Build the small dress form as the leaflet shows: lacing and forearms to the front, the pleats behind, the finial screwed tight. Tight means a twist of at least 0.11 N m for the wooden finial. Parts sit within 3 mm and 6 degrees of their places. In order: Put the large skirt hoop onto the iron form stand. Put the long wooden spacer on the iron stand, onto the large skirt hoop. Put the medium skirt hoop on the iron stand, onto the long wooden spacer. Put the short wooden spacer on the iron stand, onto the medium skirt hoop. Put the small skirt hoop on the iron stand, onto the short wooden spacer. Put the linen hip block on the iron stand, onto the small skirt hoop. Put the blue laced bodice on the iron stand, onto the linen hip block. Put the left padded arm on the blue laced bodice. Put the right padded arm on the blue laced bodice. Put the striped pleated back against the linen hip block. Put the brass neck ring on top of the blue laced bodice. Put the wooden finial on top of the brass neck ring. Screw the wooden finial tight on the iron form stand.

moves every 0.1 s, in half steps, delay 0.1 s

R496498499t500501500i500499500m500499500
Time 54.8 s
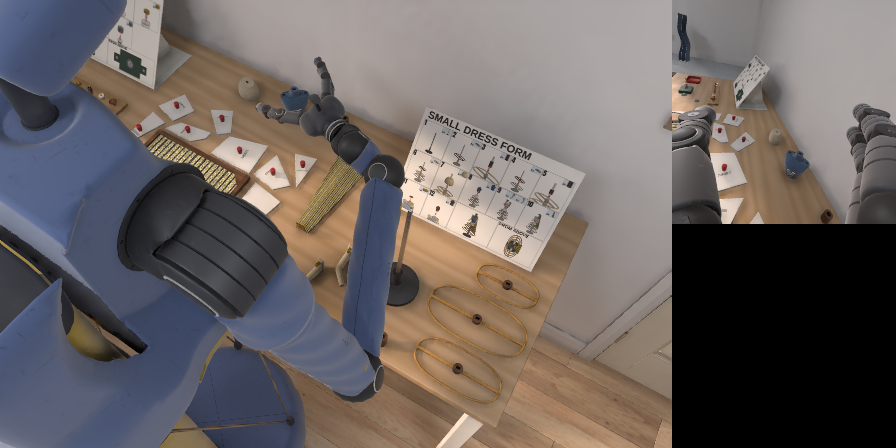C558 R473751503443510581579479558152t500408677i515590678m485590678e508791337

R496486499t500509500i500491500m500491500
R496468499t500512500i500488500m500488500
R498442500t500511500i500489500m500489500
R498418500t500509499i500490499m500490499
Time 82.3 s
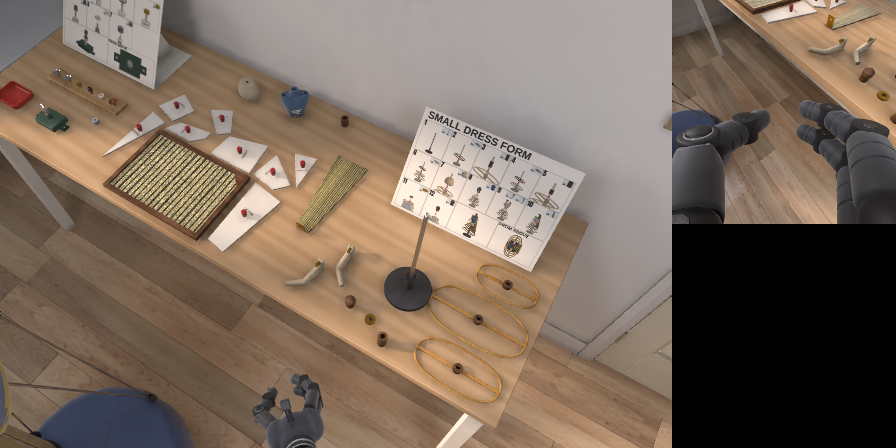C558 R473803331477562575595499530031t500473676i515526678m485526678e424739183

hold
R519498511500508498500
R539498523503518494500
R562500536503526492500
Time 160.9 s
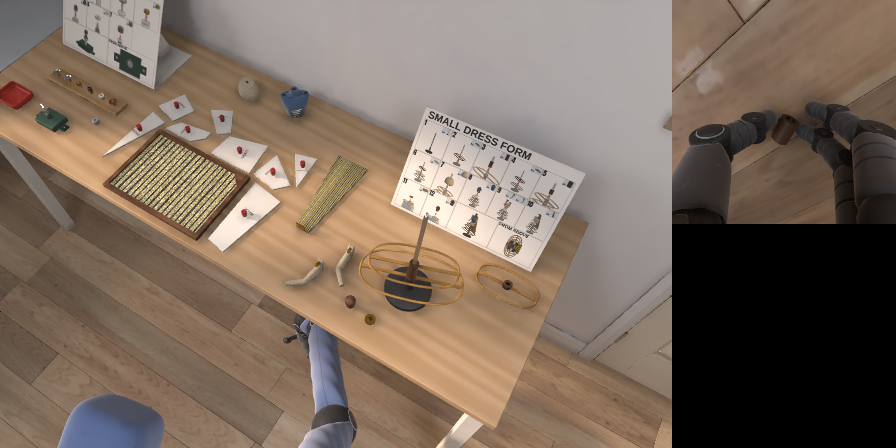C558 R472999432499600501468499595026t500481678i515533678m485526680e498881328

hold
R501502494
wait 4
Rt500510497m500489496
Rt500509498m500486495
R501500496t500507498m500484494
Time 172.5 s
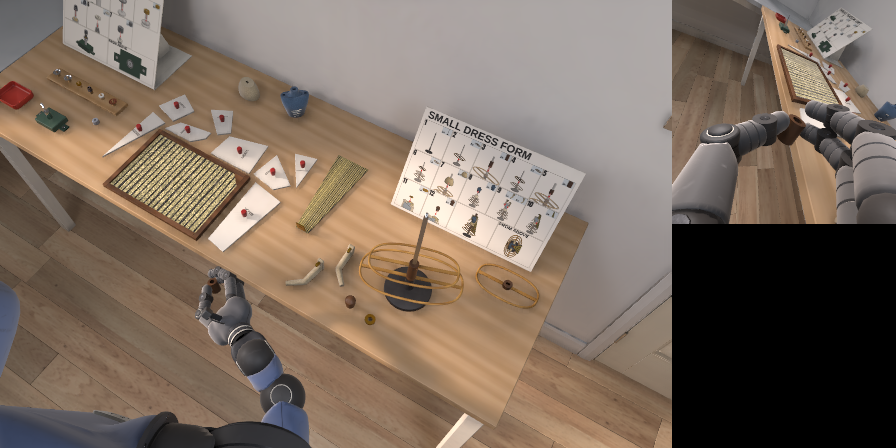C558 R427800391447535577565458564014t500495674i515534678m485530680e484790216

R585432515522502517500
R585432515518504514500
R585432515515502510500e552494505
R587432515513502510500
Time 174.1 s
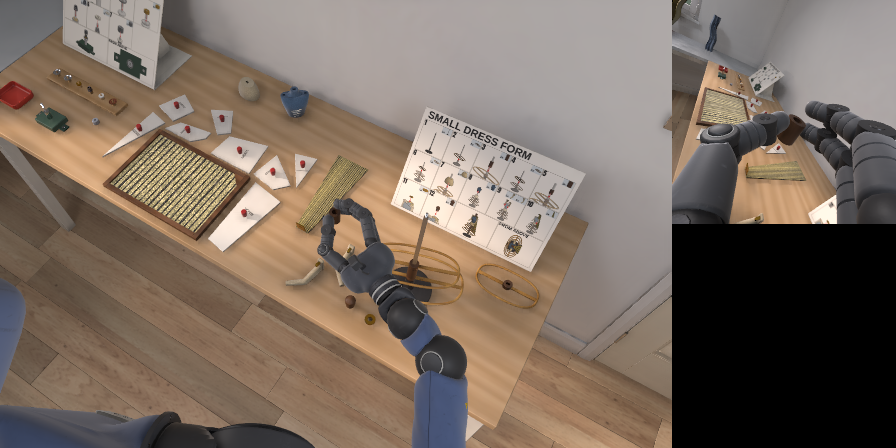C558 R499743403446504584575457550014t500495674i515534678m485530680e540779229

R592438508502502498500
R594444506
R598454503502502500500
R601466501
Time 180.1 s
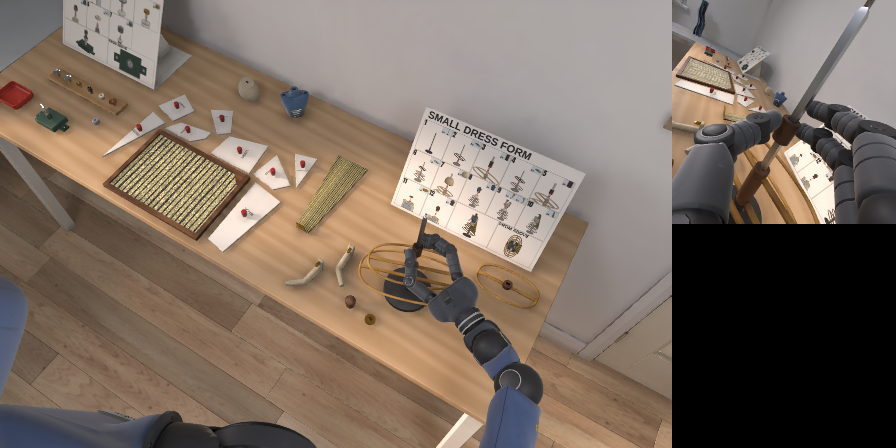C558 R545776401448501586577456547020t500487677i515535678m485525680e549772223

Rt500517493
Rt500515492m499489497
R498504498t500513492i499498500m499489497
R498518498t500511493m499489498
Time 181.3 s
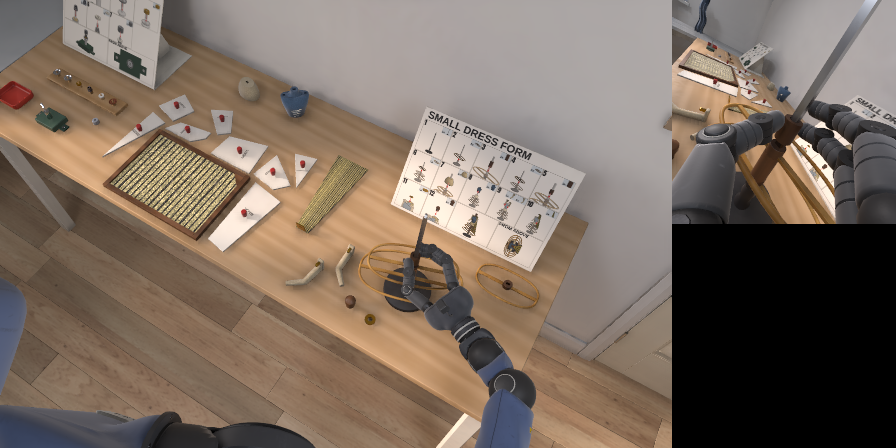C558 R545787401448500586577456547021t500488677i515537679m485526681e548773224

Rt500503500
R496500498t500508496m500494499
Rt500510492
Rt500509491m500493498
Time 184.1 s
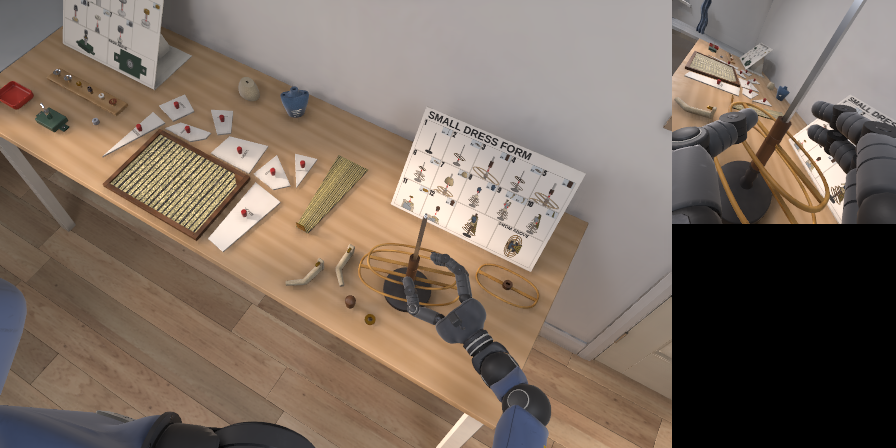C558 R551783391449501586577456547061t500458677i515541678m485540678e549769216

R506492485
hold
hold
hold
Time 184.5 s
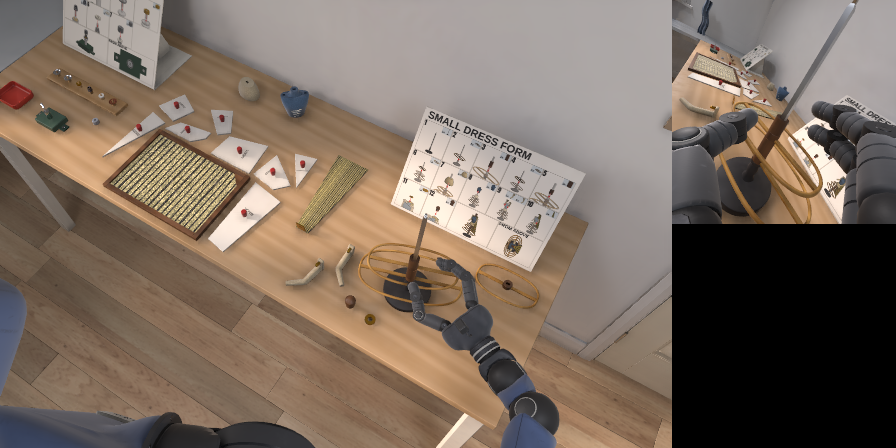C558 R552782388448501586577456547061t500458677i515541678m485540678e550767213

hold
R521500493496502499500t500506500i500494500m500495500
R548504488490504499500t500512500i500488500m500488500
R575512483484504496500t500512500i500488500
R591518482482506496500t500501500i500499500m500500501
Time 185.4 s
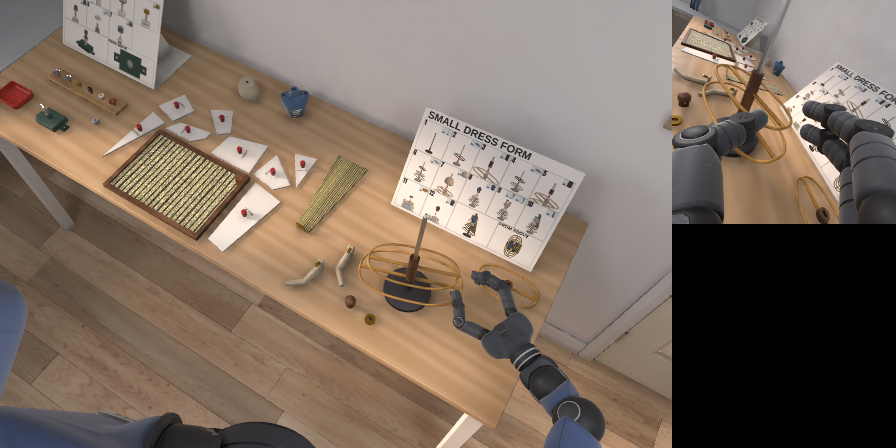C558 R577789384453516587578461549035t500471676i515529678m485529678e562758213

R589550514483512490500t500502500i500498500m500499500
R586552519483514490500t500508498i500493498m500494498
R584556523483516490500t500491503i500506502m500505502
R577556526483516490500
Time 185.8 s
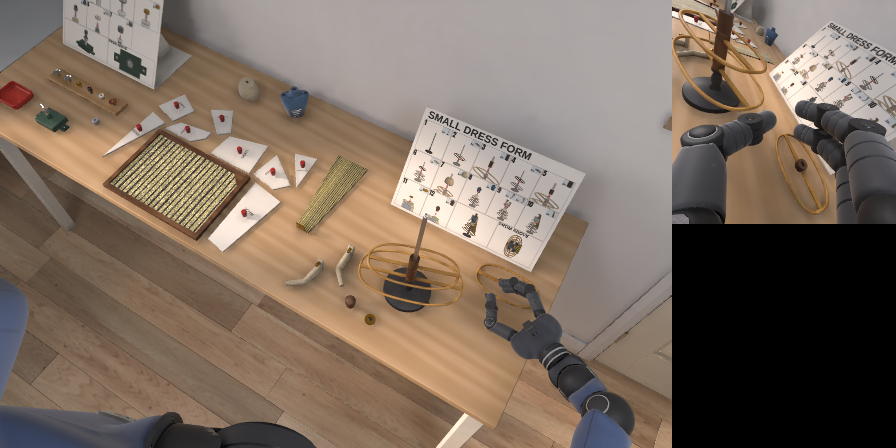C558 R597800387461528588579462548021t500479674i515522677m485523677e571753219

R567552527483516492500
R555546527485514492500
R539538523489512493500
R522528517491508493500
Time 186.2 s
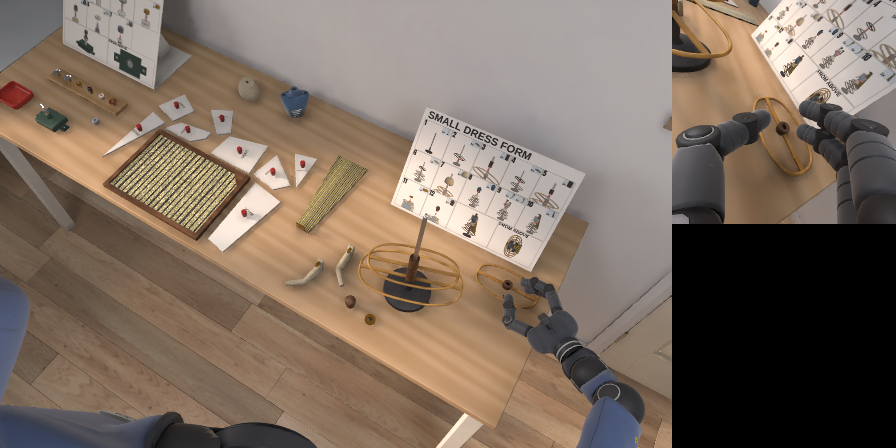C558 R612812393471539587582463544031t500473676i515526678m485526678e575752228

R509514509
hold
hold
hold
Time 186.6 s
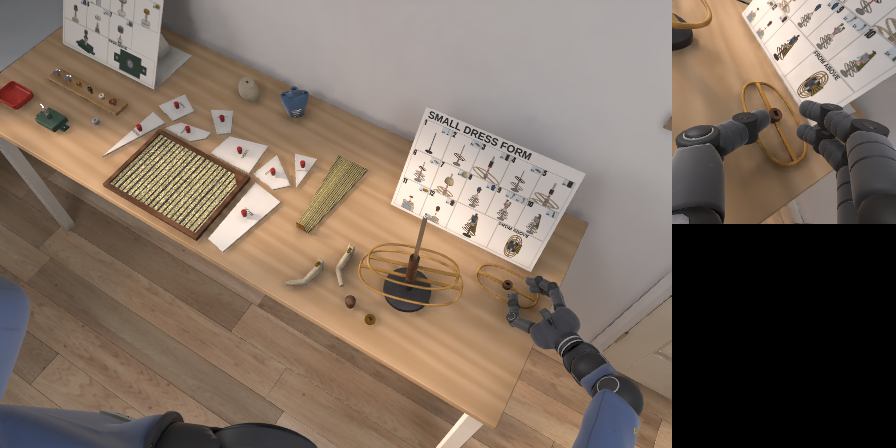C558 R616817395475543587582462543032t500473676i515527678m485526678e576753232

R493504509
R488512519
R485518524
R486518526
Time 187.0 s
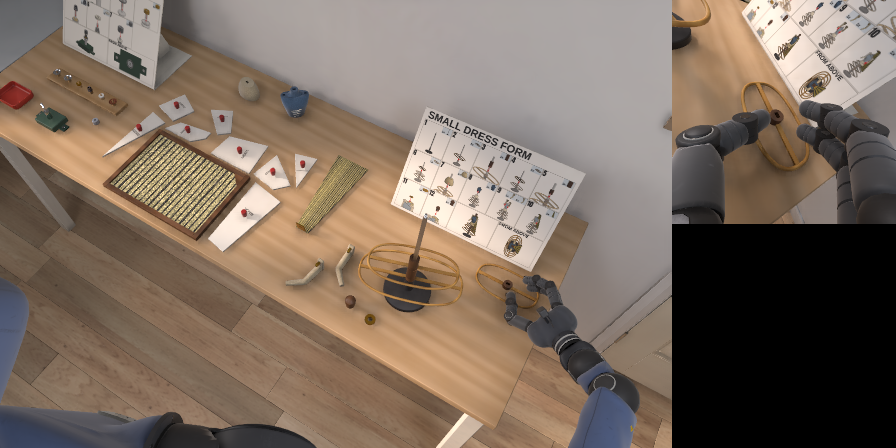C558 R615818397475544587582462543032t500473676i515527678m485526678e575754233

R486520526
R489518525500502498500
R489518519
R492514517
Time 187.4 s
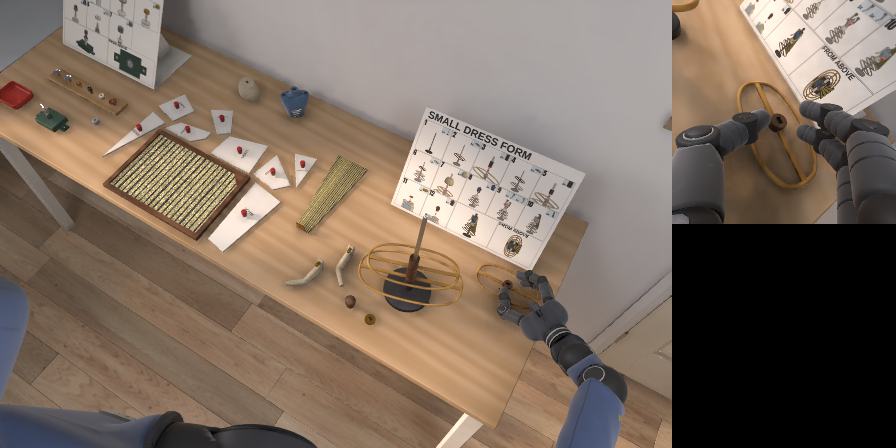C558 R613823403476544587582462542032t500473676i515527678m485526678e574757239

R492512513
R493512511
R495508509
R495510507t500498501
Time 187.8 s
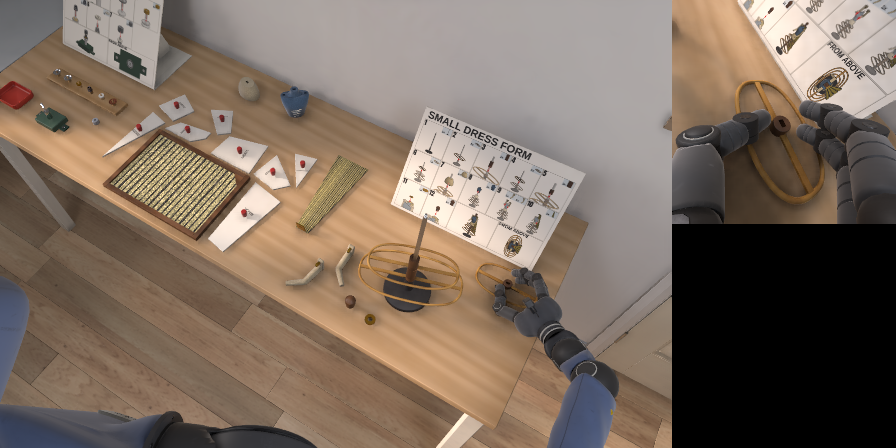C558 R612826406476544587582462542031t500474676i515527678m485526678e573758242

hold
R498508502500500498500t500496502
Rt500495502
Rt500494502
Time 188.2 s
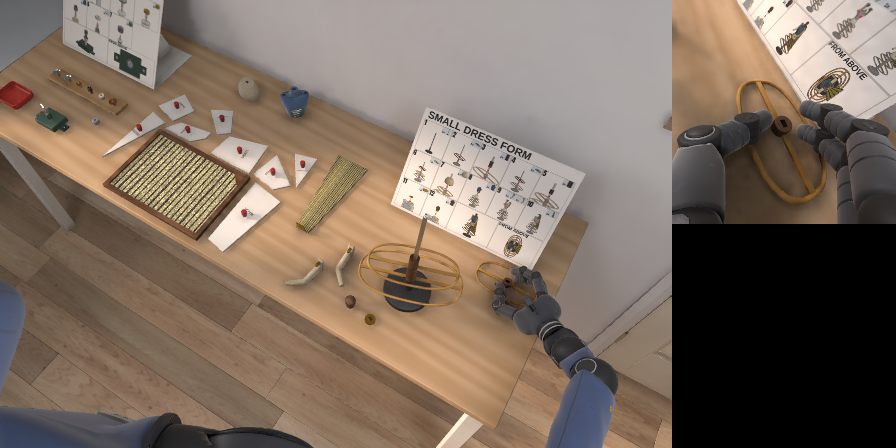C558 R611826407476544586582462543029t500475676i515527678m485526678e574758244

Rt500497501m500489500
Rt500512501m500490501
Rt500512502m500490501
Rm500489499
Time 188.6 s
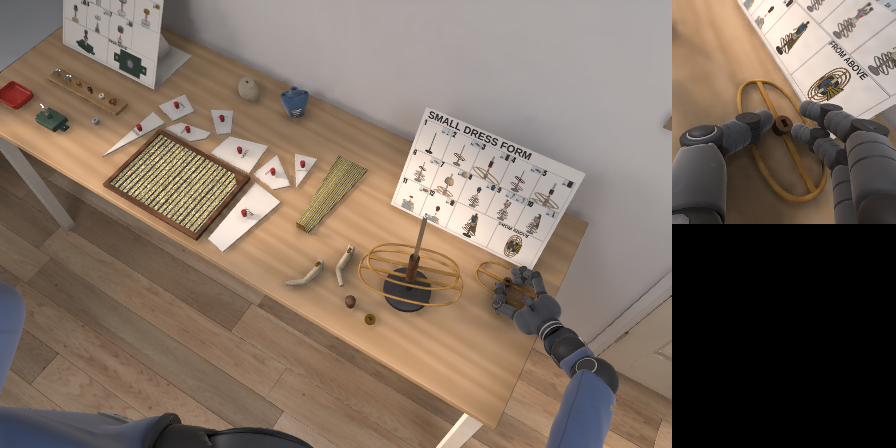C558 R611826407476544586582463543022t500479676i515527678m485520679e574758244

Rt500506500m500487498
hold
Rm500486497
hold
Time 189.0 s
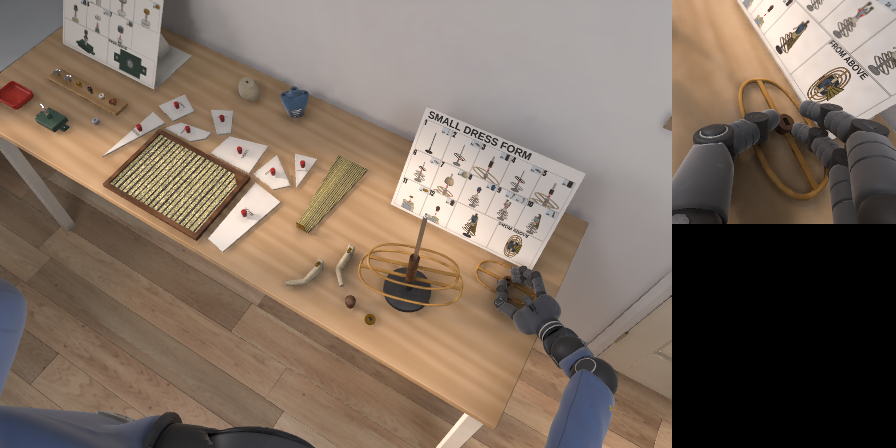C558 R612827407476544586582462542018t500483678i515527678m485520681e574758244

hold
hold
R496486499
R496464499e513486492
R496430501502498500500
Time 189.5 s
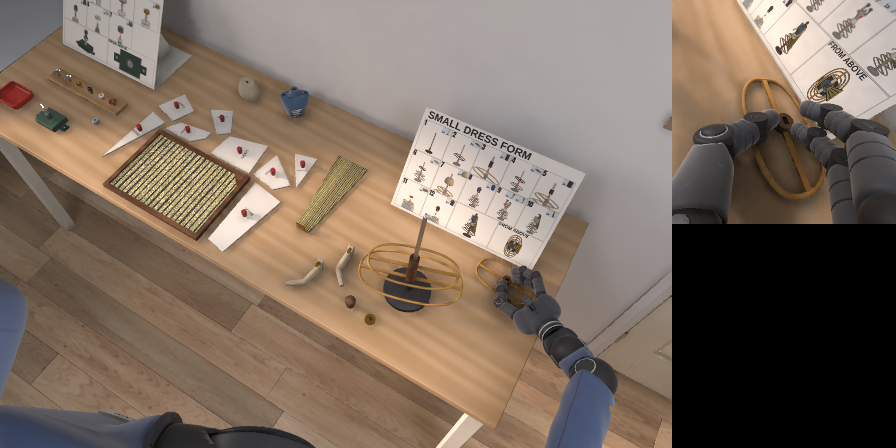C558 R611825407476544586582462542017t500483679i515527678m485518681e573758243

R492406499502496500500m500489497
R482392500502494498500t500506498
R471392502502494498500
R465392508500494500500
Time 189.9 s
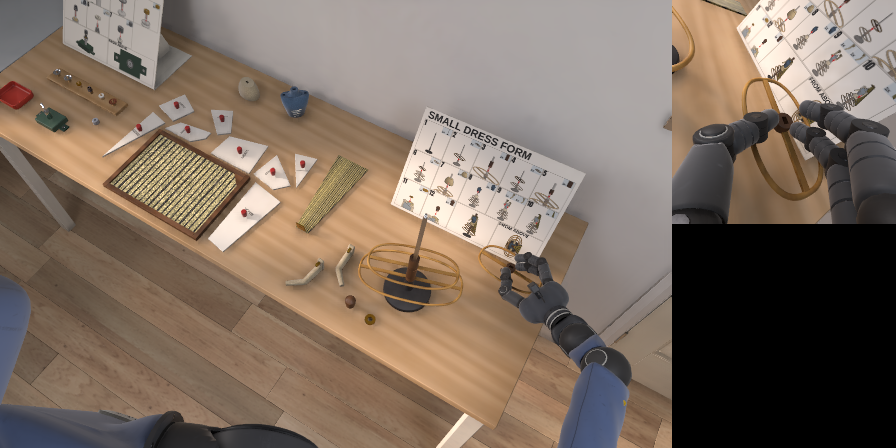C558 R609807408474544586581461544017t500483679i515527678m485518682e577753239

R461392509
R454394510
R450398510498498500500
R450396512498496502500
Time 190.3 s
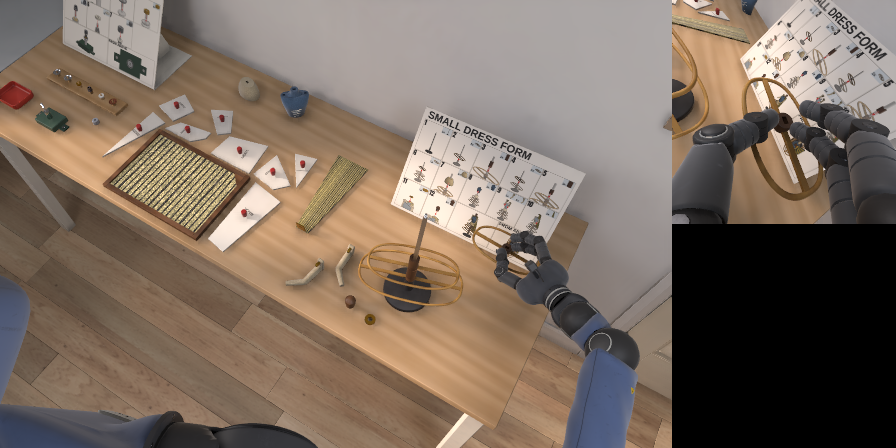C558 R601785410473545585580461546017t500483679i515527678m485518682e580750236

R448398511
R448400511
R446400511500496502500e523476513
R444398511502494502500e526472517
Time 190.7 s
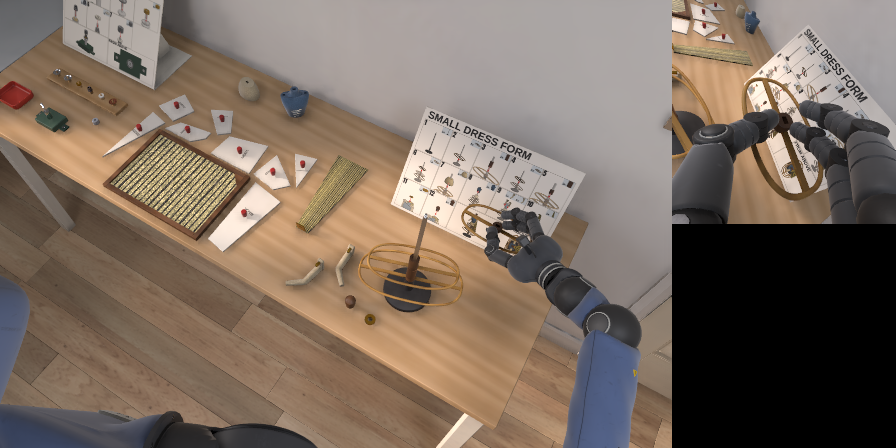C558 R590765413471545584580463547017t500483679i515527678m485518682e583746237

R444400511502494502500
R440404508502492502500
R437406506504492502500
R431410501504490502500
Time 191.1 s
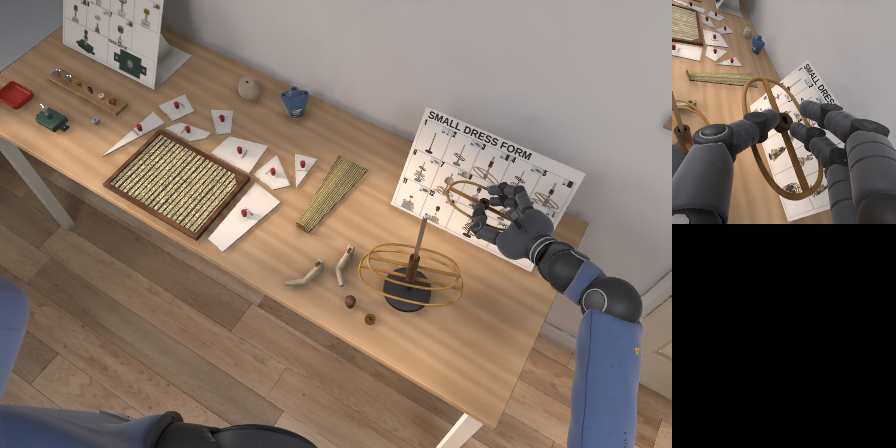C558 R579745415467545583578463550017t500483679i515527678m485518682e589741240

R424416494504488502500
R417428487502488500500
R410448480502488498500
R413472475500488498500
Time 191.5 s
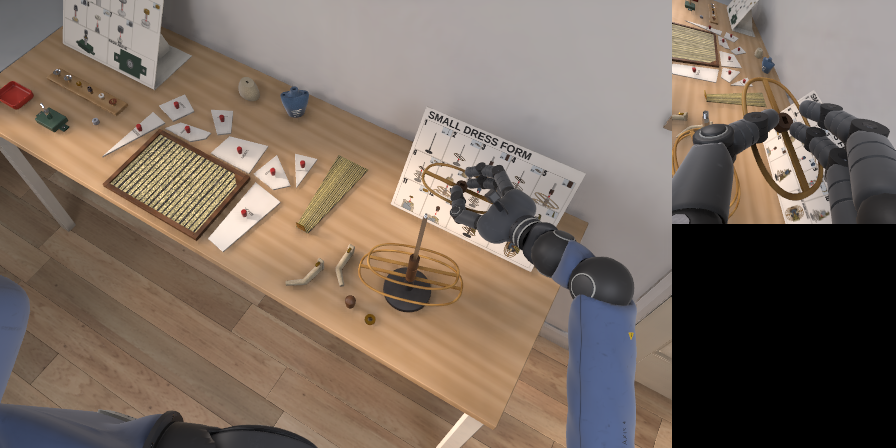C558 R563730414461543582575463555017t500483679i515527678m485518682e592737244

R423492472498488498500
R441504474
R456508478500494498500
R476504487
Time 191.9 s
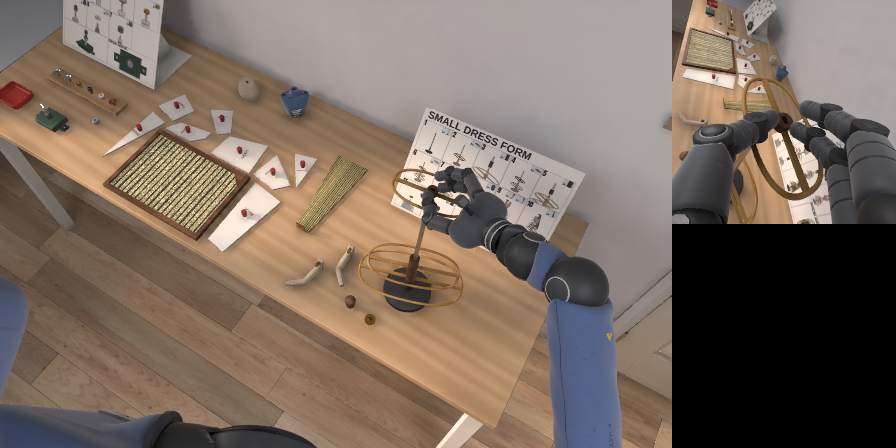C558 R548729409457544579571462560017t500483679i515527678m485518682e592737244

R489498494
hold
hold
R498498498
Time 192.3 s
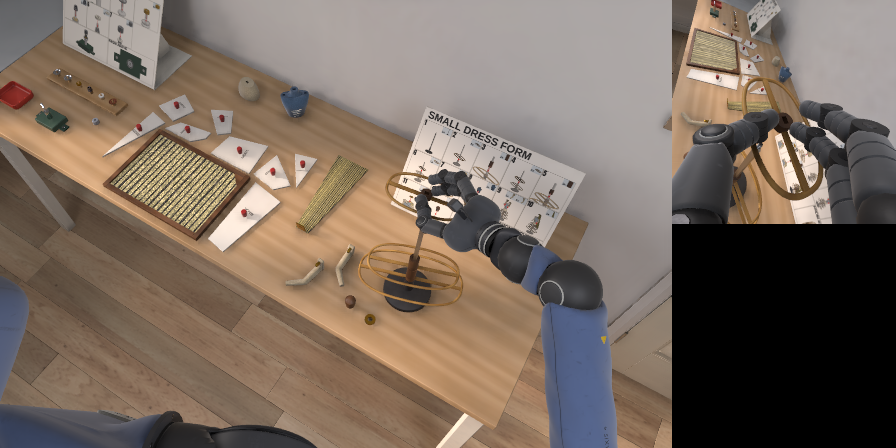C558 R546729408457544578570461560017t500483679i515527678m485518682e591738243

R499498494500498500500
R499500492500496500500
R499502490500494500500
R500504488500494500500
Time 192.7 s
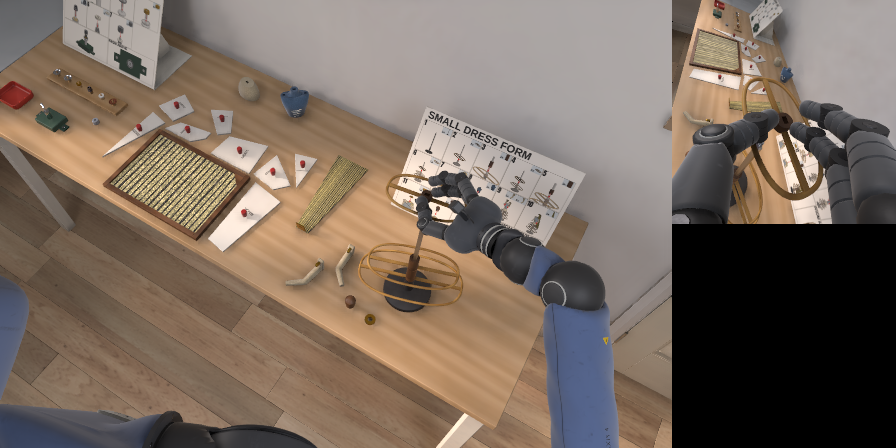C558 R547730407455544578568461562017t500483679i515527678m485518682e591738243

R500502488500494500500
R500502488500494500500
R499504490502494500500
R500504488
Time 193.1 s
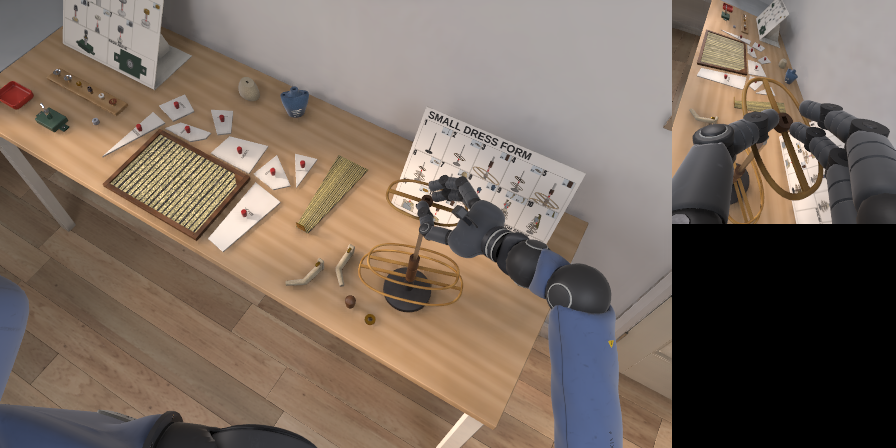C558 R547731405452544576566461565017t500483679i515527678m485518682e591737241

R500502488500496500500
R500500488500494500500
R499502490500494500500
R497504490500494500500
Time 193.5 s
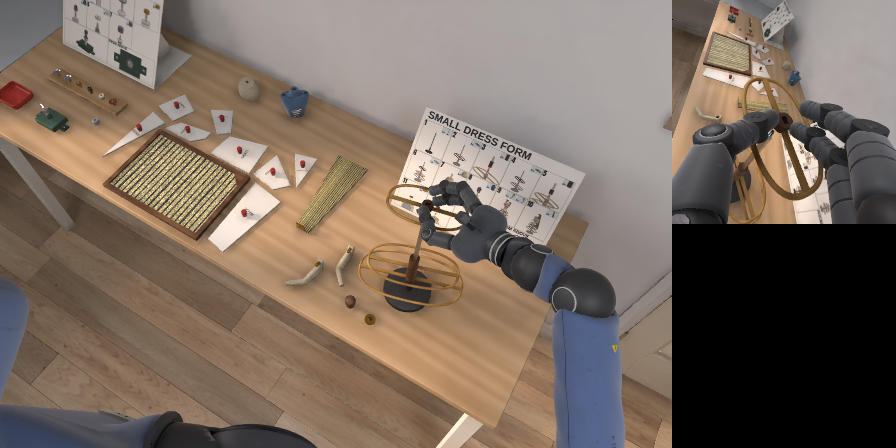C558 R547732403449543574564461567017t500483679i515527678m485518682e591738240

R497504490500494498500
R499506490502496498500
R499506492
R497508496500498500500
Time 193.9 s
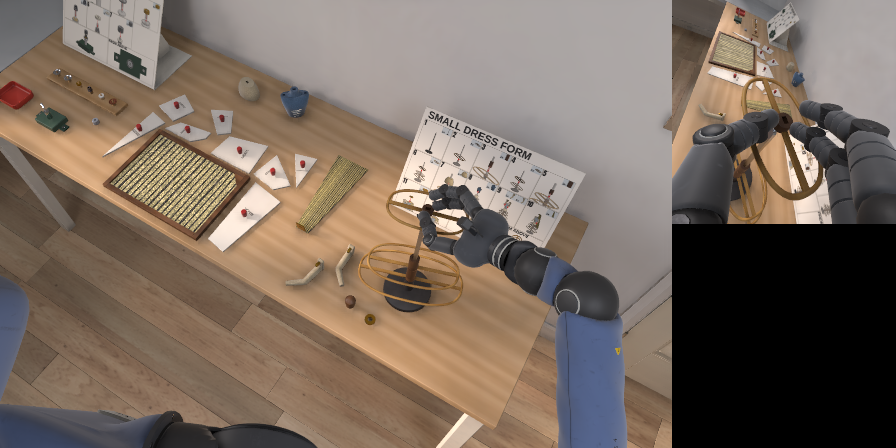C558 R548734401447543573561460568017t500483679i515527678m485518682e590737238

R496508499
R498508500
R498508498
R498508498
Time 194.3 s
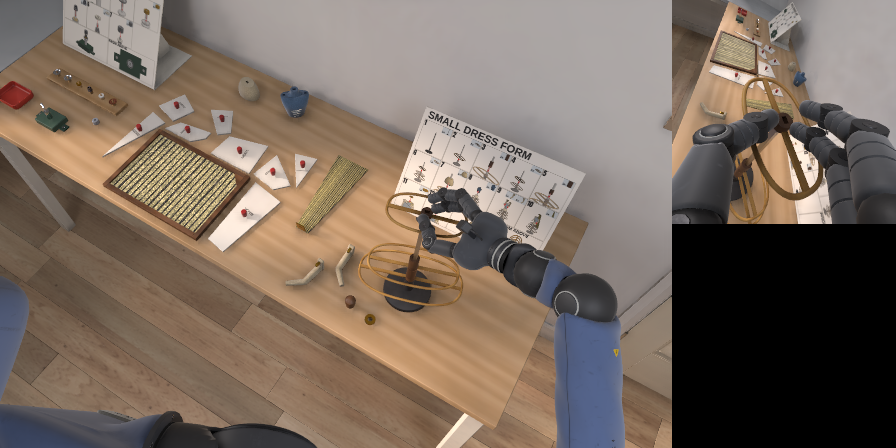C558 R548736401446543572561460569017t500483679i515527678m485518682e590738238

R496508498
R496508498
R496508498
R498508498
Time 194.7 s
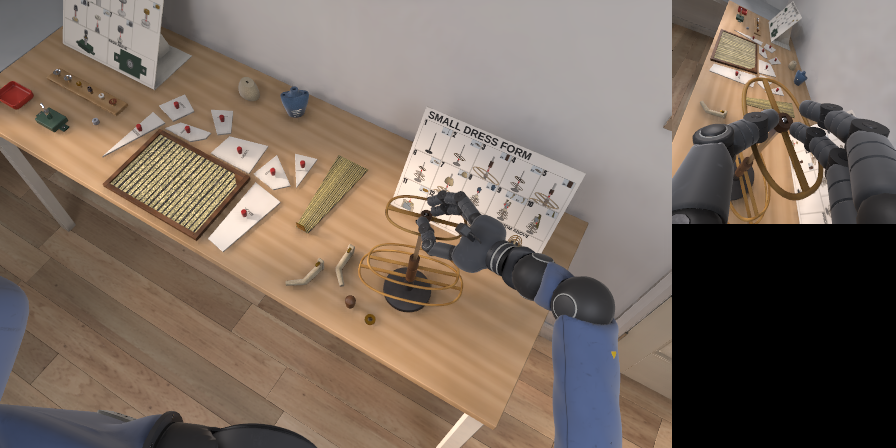C558 R547738401446543572561460569017t500483679i515527678m485518682e589739237

R498508498
R498506498
hold
hold
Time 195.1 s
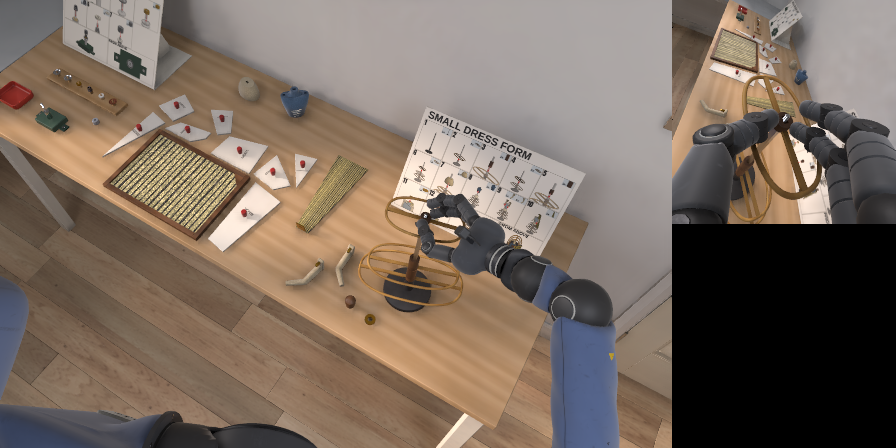C558 R547740401446543572561460569017t500483679i515527678m485518682e588740237

hold
R496522498e493504489
R496548498e486514484
R498572498
R498582498
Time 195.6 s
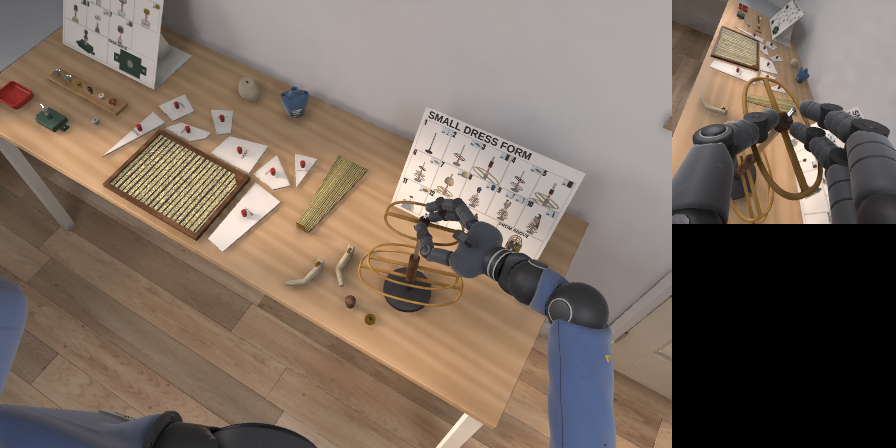C558 R547745401446543572561460569017t500483679i515527678m485518682e587741235

R499584496
R499580496
R498572498
R496564498
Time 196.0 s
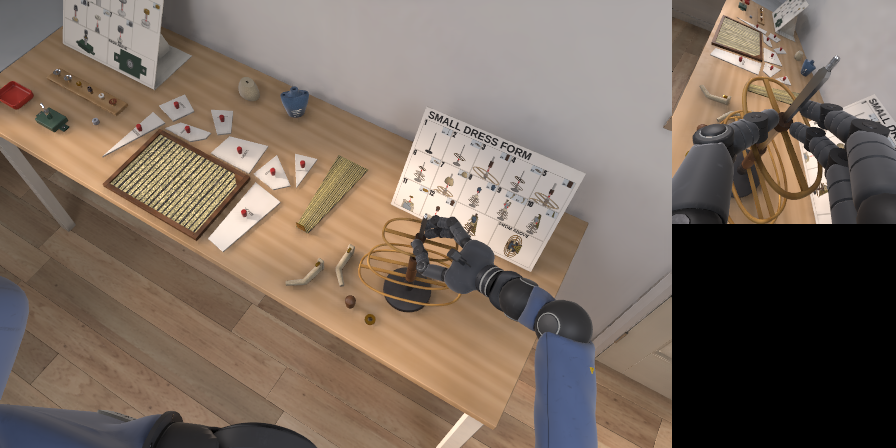C558 R548763401446543572561460569017t500483679i515527678m485518682e581747233

R496556498
R496548498
R498542498
R498534498
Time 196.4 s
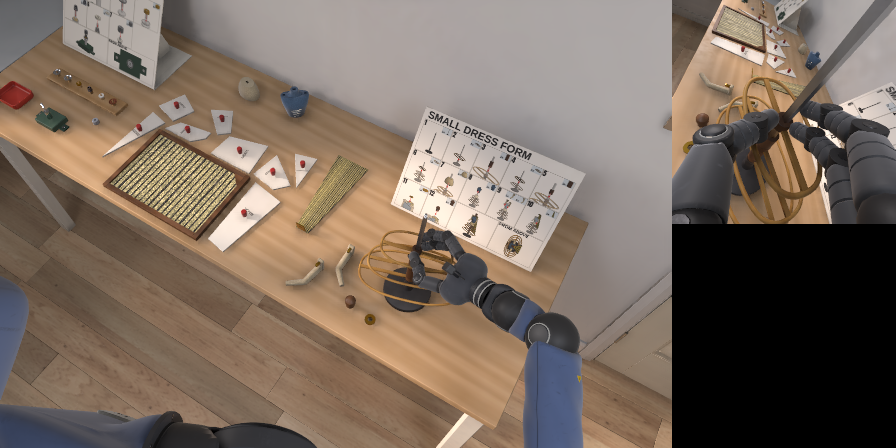C558 R547776401446543572561460569017t500483679i515527678m485518682e577751231

R498524498
R498516498
R496508498
hold
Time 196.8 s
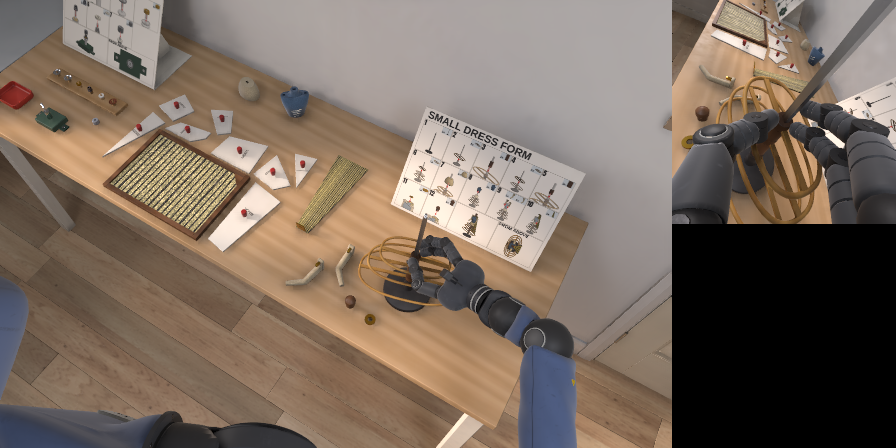C558 R548782401446543572561460569017t500483679i515527678m485518682e576753231

hold
hold
Rt500503499m500495498
R498498498t500499500m500500501
R501486492t500498500i500502500m500502500
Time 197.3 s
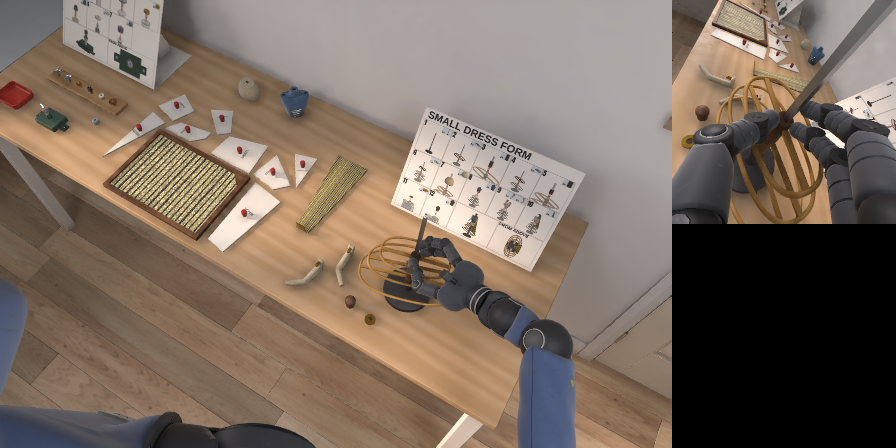C558 R547782401446543572561460569017t500483678i515527678m485518682e575753231

R506474487t500497500i500503500m500503500
R518468470t500496500i500504500m500504499
R530470455t500490499i500508500m500509498
R532476452t500490499i500508500m500510497
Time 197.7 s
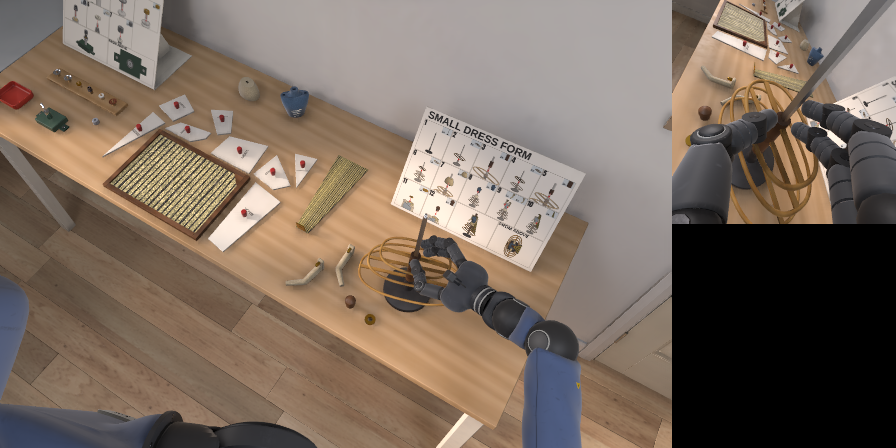C558 R550779398447543572561460569023t500480678i515530678m485521682e576751228

R528478457t500493499i500504500m500506498
R515486476t500498499i500499500m500502498
R505494491i500495500m500499499
Ri500493500
